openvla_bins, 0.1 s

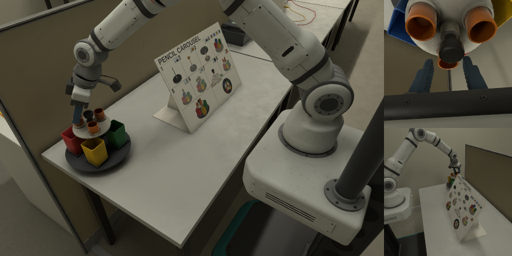R -358 -42 859, -40 73 56, 15 65 -74, 44. Base. Camera 703, -1 -75 -66

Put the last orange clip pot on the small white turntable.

128 120 121 128 128 128 101 128 128 128
